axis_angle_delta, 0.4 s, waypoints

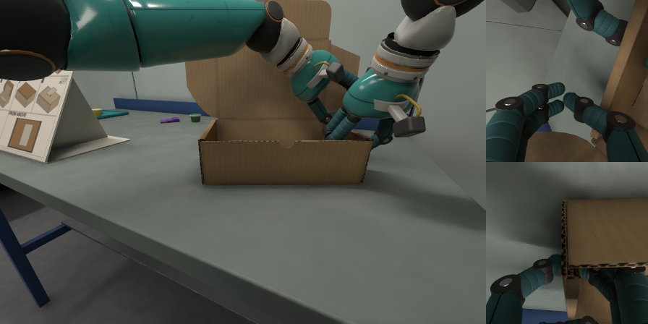R 546 -160 34, 45 4 -89, -9 100 0, 9, tips 0 -12 145, 12 15 145, -12 14 146. L 617 -185 92, 16 -78 -61, -13 59 -80, 0, tips 0 4 143, 12 -10 146, -12 -10 147. Base. Head 4 22. Camera 195 6 154, 92 6 -38, 6 -100 0

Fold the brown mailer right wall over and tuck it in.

right position: 0.0 -0.1 -0.3; rotation: 0.09 0.97 -0.23 0.5; gripper: 0.0; thumb: 0.0 1.3 -0.5; index: 0.0 -0.8 -0.3; middle: 0.0 -1.0 -0.4
left position: 0.1 0.3 0.1; rotation: 0.12 0.57 0.81 0.9; gripper: 2.7; thumb: 0.0 3.0 0.6; index: 0.0 0.0 0.0; middle: 0.0 0.0 0.0
base: 0.0 0.0 0.0
head: -0.1 -0.1
